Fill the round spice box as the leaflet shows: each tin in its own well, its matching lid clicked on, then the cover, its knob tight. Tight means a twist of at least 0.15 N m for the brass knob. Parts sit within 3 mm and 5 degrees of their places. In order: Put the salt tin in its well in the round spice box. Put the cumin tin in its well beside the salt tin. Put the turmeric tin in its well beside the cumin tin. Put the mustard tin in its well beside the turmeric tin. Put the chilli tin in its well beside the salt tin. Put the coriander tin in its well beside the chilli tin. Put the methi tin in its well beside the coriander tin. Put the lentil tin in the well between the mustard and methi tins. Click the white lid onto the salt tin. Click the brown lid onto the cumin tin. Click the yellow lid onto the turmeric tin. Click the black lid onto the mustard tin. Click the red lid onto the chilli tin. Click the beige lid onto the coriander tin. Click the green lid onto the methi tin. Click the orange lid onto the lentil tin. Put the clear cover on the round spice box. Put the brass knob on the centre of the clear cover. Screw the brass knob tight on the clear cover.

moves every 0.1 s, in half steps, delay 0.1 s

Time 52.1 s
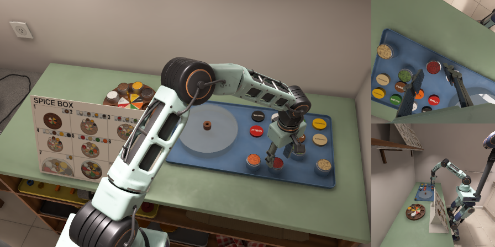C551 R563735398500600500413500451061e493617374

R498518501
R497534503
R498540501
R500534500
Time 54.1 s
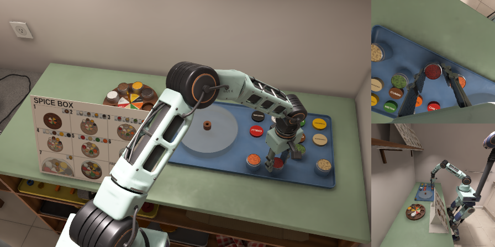C551 R562743398500600500413500451048e495621375

R494428502
R487412506e466454489
R461416516498498501500e451452494
R436428529e439450495
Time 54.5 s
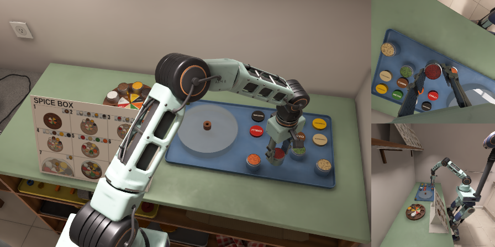C551 R560727399501600500413501451048e490613373

R421444539500498500500e433454498
R415458541500498500500
R410468542498496501500
R406474543
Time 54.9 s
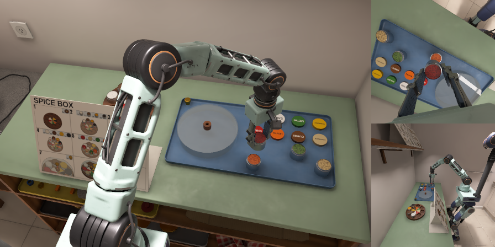C551 R545716406501600500414501449048e476603372

R405480544500496503500
R406482546e442480498
R405486544500498500500e442486501
R405490544500498500500e446488497
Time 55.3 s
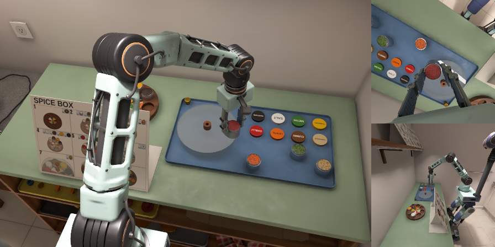C551 R524711416501600500415501447048e463597371

R405492544501496502500e451490496
R406492543
R403496546498498501500
R403498546498496501500
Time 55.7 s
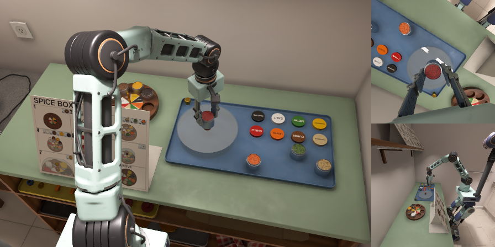C551 R501709426501600500416501445048e451594370

R406500546
R405500544501498502500
R405502544501496502500e454508507
R405502544
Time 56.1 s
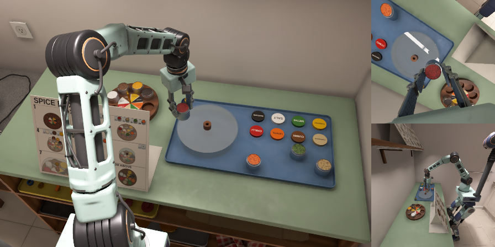C551 R479709436500600500418500443048e442595371

R405506544500498500500
R405506544500496500500
R405508544
R405510544503498500500
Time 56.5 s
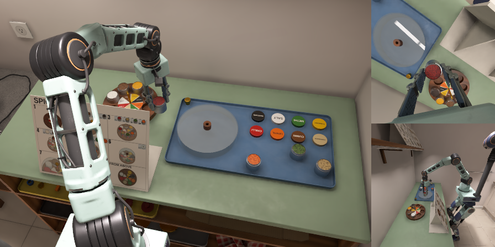C551 R458711446501600499419500441048e432598373

R406512543503496500500e457530514
R405514544501496502500
R403518546
R405520544501496502500
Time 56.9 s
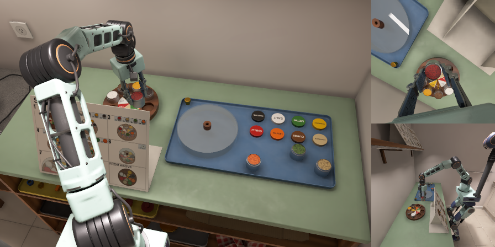C551 R438713455501600500420500440048e423605377

R406524543
R409528541501498502500
R412536541501498502500
R422544538501496502500e469566525
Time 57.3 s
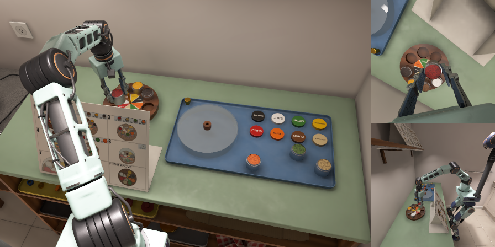C551 R417719464500600499421500438048e416616382

R448546525e477554519
R473540512e489532512
R493522504e498510504
hold
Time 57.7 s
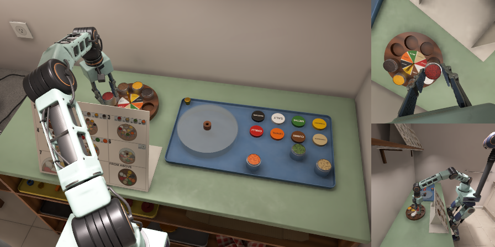C551 R408728469500600500422500437048e411628387

hold
hold
hold
hold
R502520499
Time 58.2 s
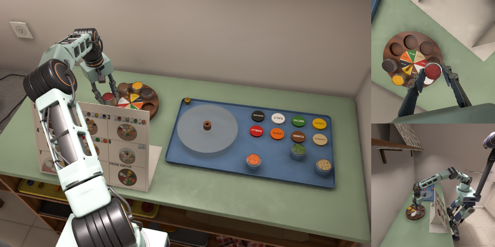C551 R408729469500600500422500437048e411628387

R500540497
R499550498
R499544498
R500538500
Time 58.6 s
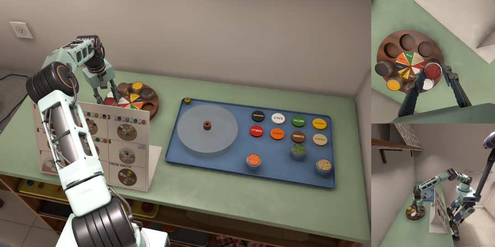C551 R408737469500600500422500437048e411631388

R500530500
R498516501
hold
R500502500
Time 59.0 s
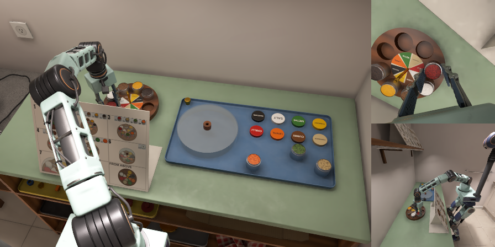C551 R408742469500600500422500437048e411634390

hold
R500502500500500500512
hold
hold
hold
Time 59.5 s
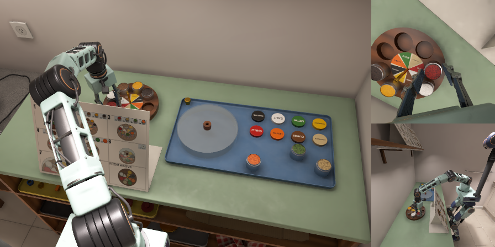C551 R408742469500600500422500437061e411634390

R500496500
R500480500
R503458497
R522438492502508499500
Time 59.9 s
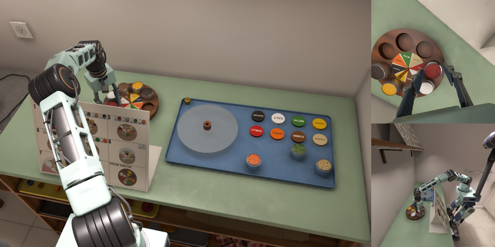C551 R408741469500600500422500437061e411633389

R546430483502516499500
R571442473501522502500
R590460465501524502500e524442478
R599474463500524500500e525452480
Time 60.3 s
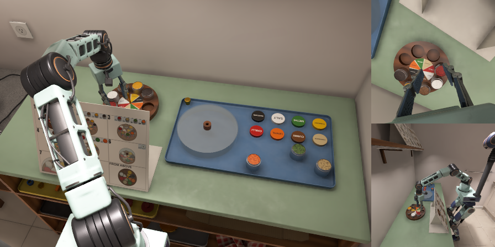C551 R419726464500600502415501448060e414621384

R596480463500524500500e530458483
R598484462500526500500e534462485
R603484462501526502500e535464487
R601486462501524502500
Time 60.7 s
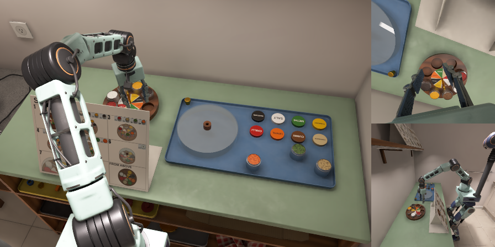C551 R441722456499600503406500465060e421610380

R599490460500524500500
R602492461502526499500
R601492462502526499500
R601494462500526500500e534490498
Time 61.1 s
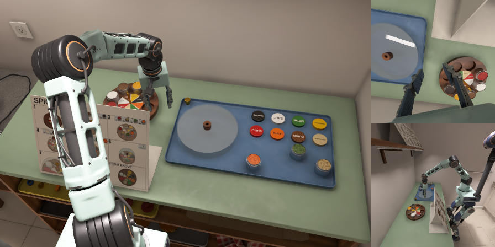C551 R460720448499600505402500481060e429604378

R601494462500524500500e534494501
R599496460502524499500
R602496461502526499500
R602498461502526499500
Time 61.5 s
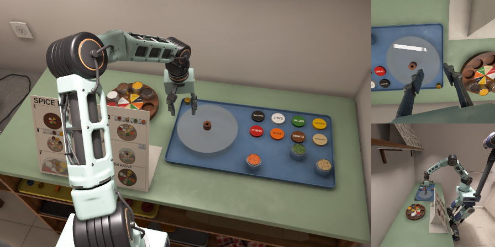C551 R482719440500600506400500500060e438601377

R601498462502524499500
R601498462502524499500e543506506
R602500461502526499500e543510509
R598502462502524499500e546512506
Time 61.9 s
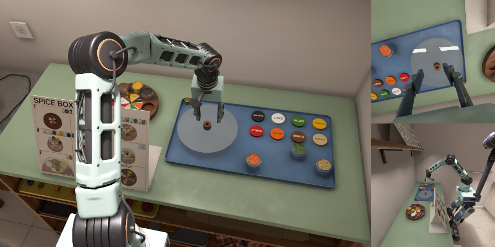C551 R508718431502600507402500521060e448601378

R602502461502524499500e551514505
R601502459502526499500e552516507
R599504460503526497500e553518505
R602504461503524497500e557522503
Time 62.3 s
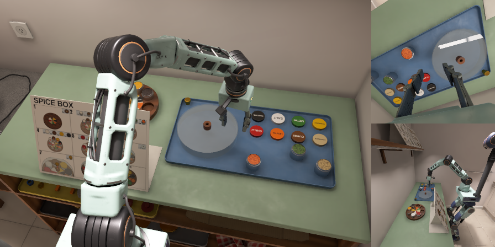C551 R527719423503600508407500538060e460604379

R599504463502524499500e558526504
R601506462502526499500e559528503
R602508461503526497500e561530499
R599510460503524497500
